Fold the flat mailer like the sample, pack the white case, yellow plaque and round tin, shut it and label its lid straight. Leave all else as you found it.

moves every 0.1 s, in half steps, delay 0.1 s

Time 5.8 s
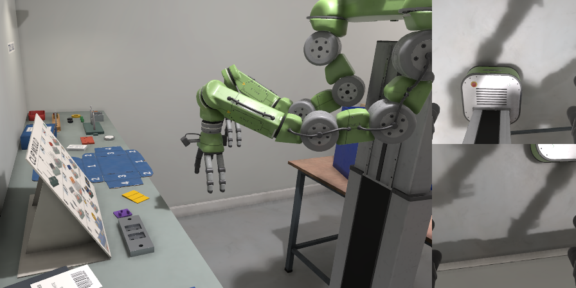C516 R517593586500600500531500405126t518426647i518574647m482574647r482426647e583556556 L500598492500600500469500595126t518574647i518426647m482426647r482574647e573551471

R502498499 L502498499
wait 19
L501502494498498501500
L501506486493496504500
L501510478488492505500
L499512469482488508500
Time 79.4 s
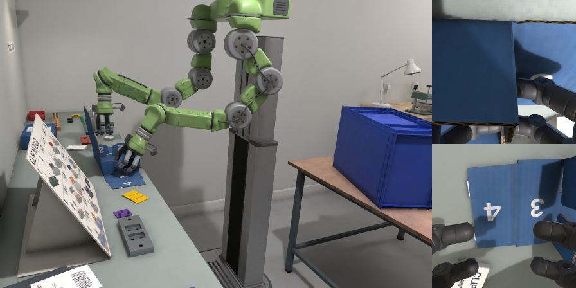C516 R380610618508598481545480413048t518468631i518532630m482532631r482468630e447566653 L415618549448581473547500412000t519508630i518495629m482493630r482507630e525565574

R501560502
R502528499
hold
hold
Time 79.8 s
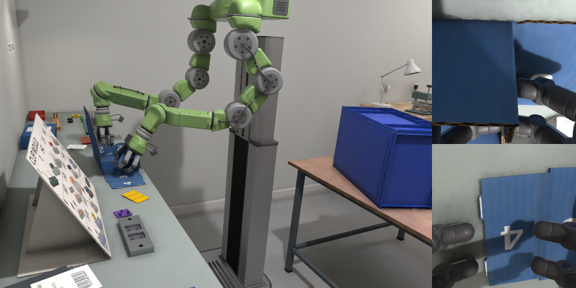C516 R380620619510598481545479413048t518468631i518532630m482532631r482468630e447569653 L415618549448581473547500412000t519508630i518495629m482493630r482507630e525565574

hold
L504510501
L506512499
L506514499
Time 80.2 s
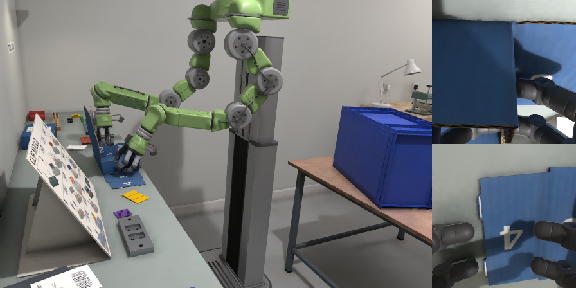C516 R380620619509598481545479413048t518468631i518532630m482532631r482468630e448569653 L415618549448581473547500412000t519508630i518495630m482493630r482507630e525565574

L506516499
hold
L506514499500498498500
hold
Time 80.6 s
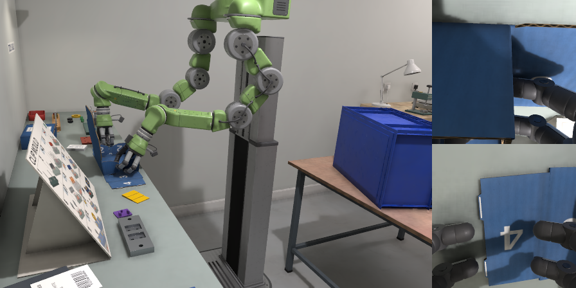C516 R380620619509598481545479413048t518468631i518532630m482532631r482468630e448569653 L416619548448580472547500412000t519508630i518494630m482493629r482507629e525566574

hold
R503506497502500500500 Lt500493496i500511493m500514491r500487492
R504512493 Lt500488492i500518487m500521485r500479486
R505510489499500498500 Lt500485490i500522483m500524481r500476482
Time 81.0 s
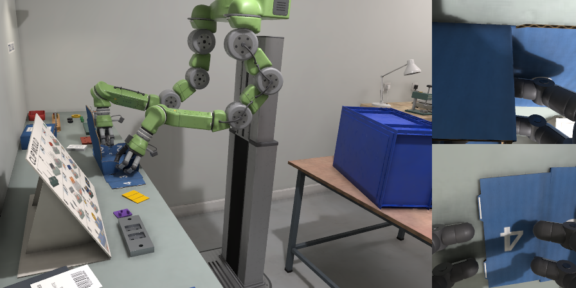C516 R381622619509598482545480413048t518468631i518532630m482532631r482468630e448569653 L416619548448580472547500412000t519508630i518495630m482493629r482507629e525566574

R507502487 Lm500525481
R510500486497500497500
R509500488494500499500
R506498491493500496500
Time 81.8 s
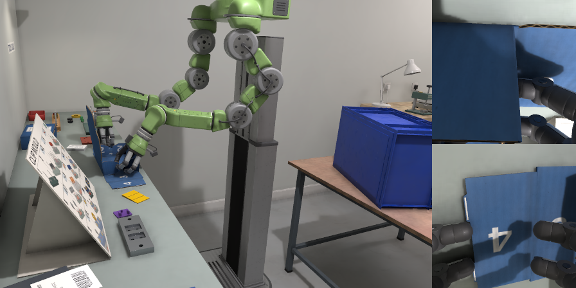C516 R382620616514595473544470416050t519466631i518532630m482532631r482464631e447569654 L416619548448580472547500412000t519507629i518495629m482493629r482508629e525566574

R507466487485500492500t500502499
R511464482487500493500t500503499r500508499
R513464479487500493500r500510498
R514470475485498492500t499500500r500512498
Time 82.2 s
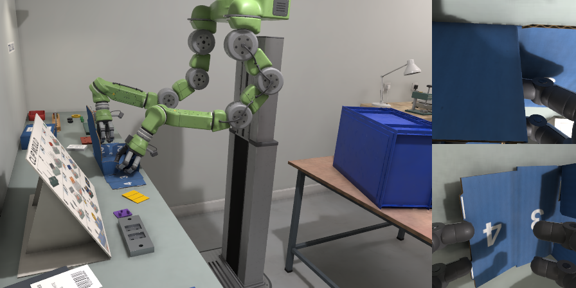C516 R383613614518592466542462418048t519468631i518532630m482532631r482462632e445567654 L416619548448580472548500412000t519507629i518495629m482493629r482508629e525565574

R515476473485498492500r500513497
R515482471485498492500t500499500r500513498
R514488475487498493500r500511499
R505490495497498497500
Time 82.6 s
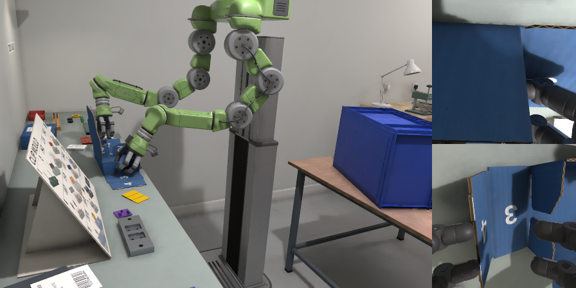C516 R385607609522588457540452422048t519468631i518532630m482532631r482474628e445565655 L416619548448580472548500412000t519507629i518495629m482493629r482508629e525566574

R491496520508498502500r500502502 L503512503
R480522540517500508500r500499502
R476544550519500509500r500495502
R485538536513500505500r500494501
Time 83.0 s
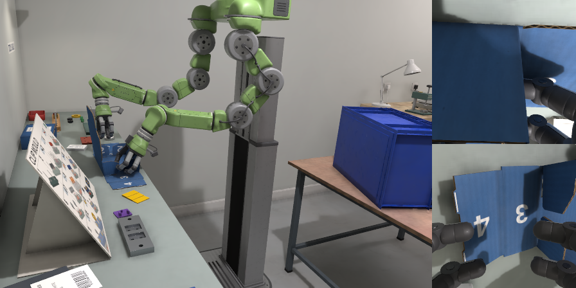C516 R382612616519592465542461418048t519468631i518532630m482532631r482474630e444566655 L416619548448580472548501412000t519507629i518495629m482493629r482508629e525566574

Rr500494501
Rr500496500
hold
hold
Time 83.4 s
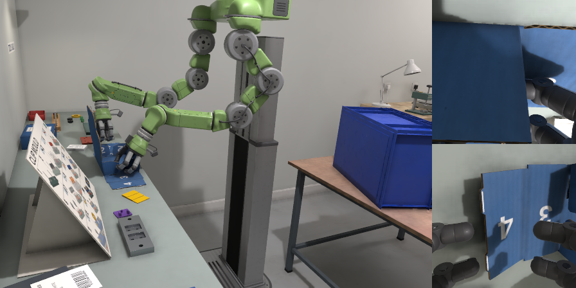C516 R381613618517593468543463417048t519468631i518532630m482532631r482468631e444566655 L416619548448580472548501412000t519507629i518495629m482493629r482508629e525565574

hold
R505526497503500503500
R508550492507500506500
R515540479503500503500
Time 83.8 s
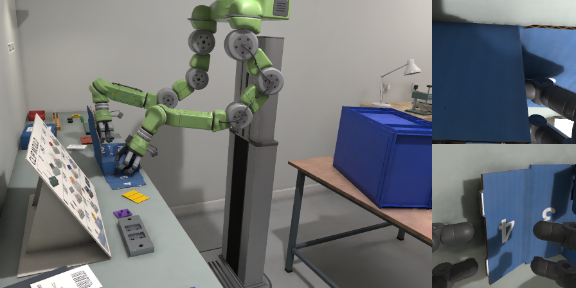C516 R382619617516594470544466417048t519468631i518532630m482532631r482468631e446569655 L416619548448580472548500412000t519507629i518495629m482493629r482508629e525566574

R520510468496500499500
R521488464489500495500
R519474465483500492500
R518458467478500489500
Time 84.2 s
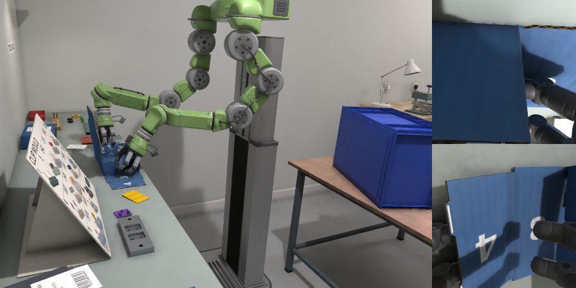C516 R386618610519591464542459419048t519468631i518532630m482532631r482468631e447569654 L416619548448580472548501412000t519507629i518495629m482493629r482508629e525565574

R518446467474500488500
R518442467472500487500
R519444463471498485500
R521450462469498482500r500502500
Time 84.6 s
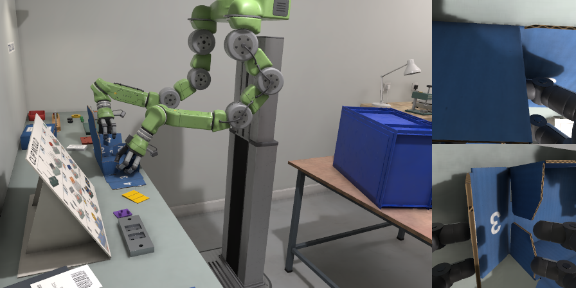C516 R389606603527581447538441429049t519467630i518532630m482532631r482467631e446566655 L416619548448580472548500412000t519507629i518495629m482493629r482508629e525566574

R521456462465500481500t499502500
R521466464465500481500
R519474465467500484500
R518482469474500488500r500502500
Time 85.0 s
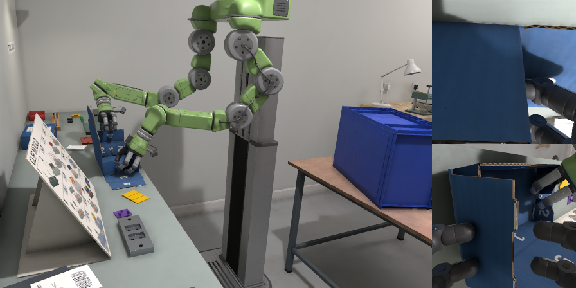C516 R393598595535565432530424443048t518468630i518532630m482532631r482467631e446565655 L416619548448580472548501412000t519507629i518495629m482493629r482508629e525565574

R517490471485500492500t501500500
R517500471498500500500
R515506473511500505500
R515514473526500512500
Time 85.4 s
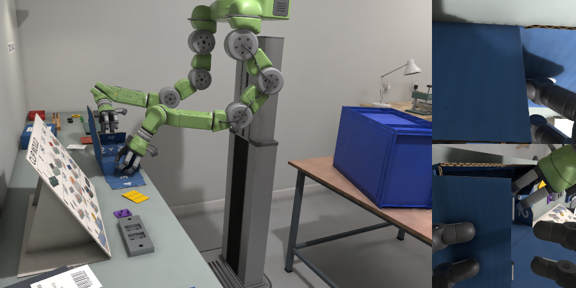C516 R397597588537560429528420447047t519469630i518532630m482532631r482469630e448566654 L416619548448580472548500412000t519507629i518495629m482493629r482508629e525566574

R514520475540500520500
R514530475557500530500t500499500r500499501
R513532479558500531500
R501514502519500509500
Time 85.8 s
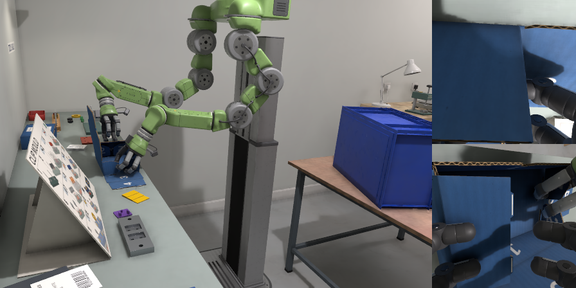C516 R399602584523586455540450424047t519469629i518532630m482532631r482470630e451565647 L416619548448580472548500412000t519507629i518495629m482493629r482508629e525565574

R487496528473500485500t499498502r500497502
R480498540462500480500
R482512539474500488500t499497502r500496502
R490530524502500500500t500497502r500495502
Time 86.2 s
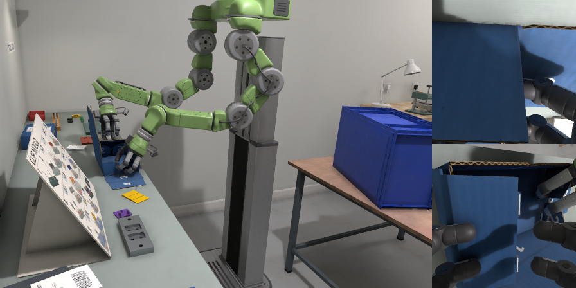C516 R396602590530575441536434434048t518468631i518532630m482532631r482470630e449565652 L416619548448580472548500412000t519507629i518495629m482493629r482508629e525566574

R498534508522500511500
R501512504526500512500i500498500m500496499r500494502
R497488512515500506500r500492504
R485466536499500498500i500497500m500494499r500493503
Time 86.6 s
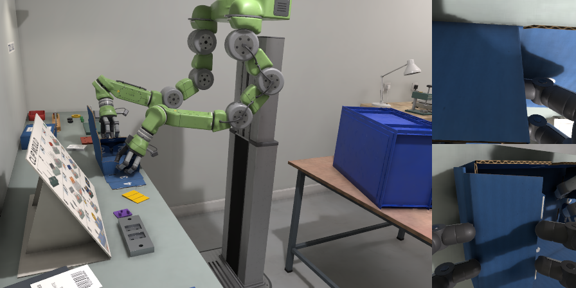C516 R395603592524584452540446426049t518467631i518533631m482534631r482467631e450565651 L416619548447580472548501412000t519507629i518495629m482493629r482508629e525566574

R471454561487502493500m500496499r500499500
R464470580484504496500t500501499r500502499
R461494585486508505500m500501500r500503499
R466520582489510510500
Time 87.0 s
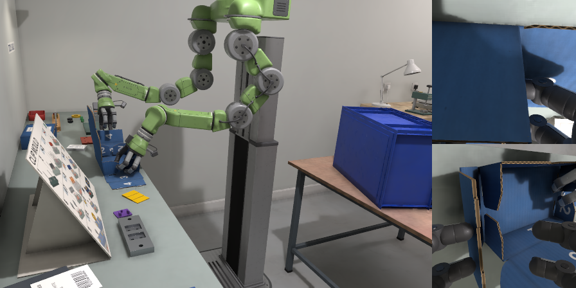C516 R388597607524579444537439430048t518468631i518531631m482530630r482466631e447562657 L416619548448580472548500412000t519507629i518495629m482493629r482508629e525566574

R471538571491510510500i500501500r500502499
R483558543494506507500
R495568513495504503500
R511550482494502499500
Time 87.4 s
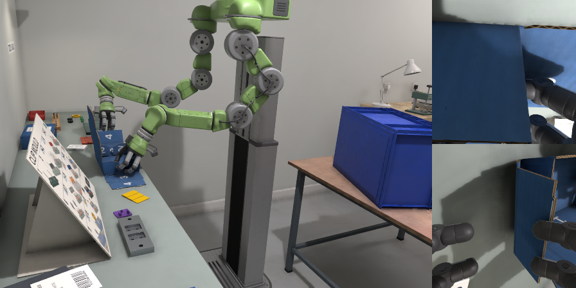C516 R383608616517576438536436432048t518468631i518532631m482532630r482468631e449567661 L416619548448580472548500412000t519507629i518495629m482493629r482508629e525566574

R522522460491500496500
R531498442485500492500
R537490433481500491500
R539486431
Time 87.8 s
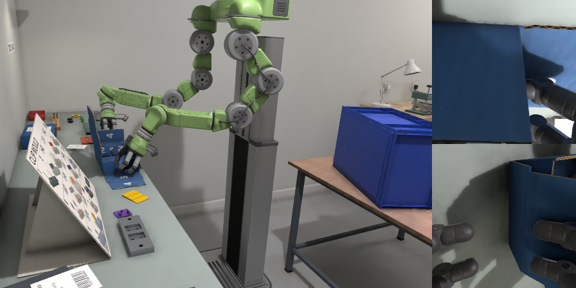C516 R389609605521569431533428438048t518468631i518532631m482532630r482468630e452570660 L416619548448580472548500412000t519507629i518495629m482493629r482508629e525565574

R536486435
R530494443509500504500
R523504454520502511500
R519510465535500519500i500501501
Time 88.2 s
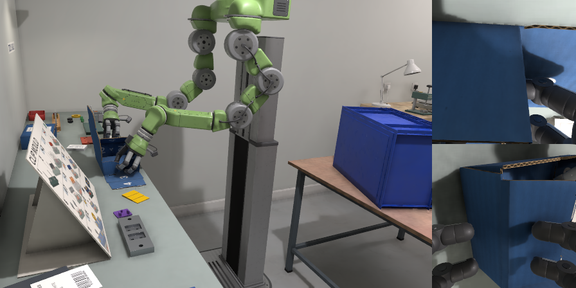C516 R395608593518573435535433434047t518468631i518531630m482532630r482468630e457571656 L416619548448580472548500412000t519507629i518495629m482493629r482508629e525565574

R514512477544500523500
R507508489544500523500
R503510497542502522500
R500512498542500522500i500501502
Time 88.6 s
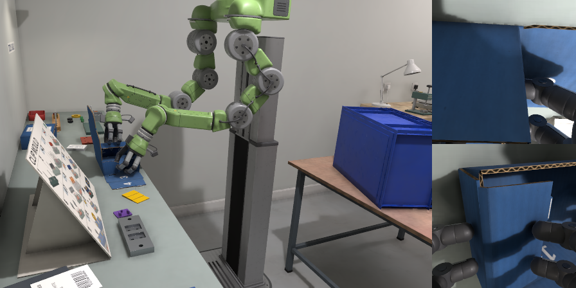C516 R397611591505592460543462418047t518468631i518531630m482532630r482468630e460570652 L416619548448580472548500412000t519507629i518495629m482493629r482508629e525566574

R500514498538500520500
R500510498524500512500
Ri500501501
R501500502501500502500
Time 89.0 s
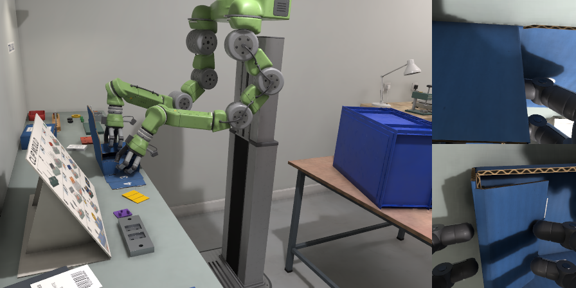C516 R397613591496597478546482413048t518468631i518532631m482532630r482468630e460569648 L416619548448580472548500412000t519507629i518495629m482493629r482508629e525566574

hold
hold
R500510500513500505500t500502500m500497500r500503500 Lt499486490m500525480r500476483
R500518502524500512500t500505500i500499500m500495500r500505500
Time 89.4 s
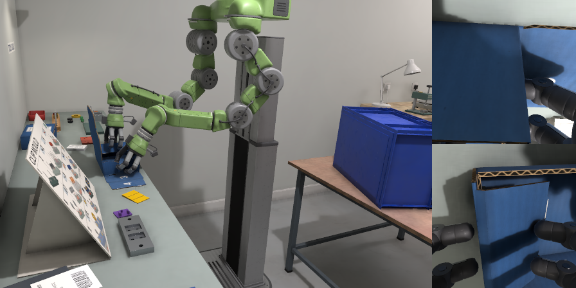C516 R397613591494598481546486412049t518468631i518534631m482531630r482469630e460569648 L416619548448580472548500412000t519507629i518495629m482493629r482508629e525566574

R500524502522500511500r500505500
R499526506515500508500t500504500m500495500r500505500
R498522508509500506500t500505500m500495500r500505500
R498516508m500500501r500505500
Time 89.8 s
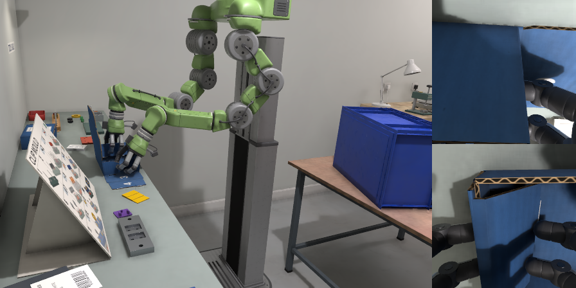C516 R396618592488599493547500412042t518474631i518533631m482526630r482475630e461570646 L416619548448580472548501412000t518507629i518495629m482493629r482508629e525566574

R498512508r500505500
R496508507m500502500r500505500
Rt500501500r500505500
R499502504t500502500r500505500
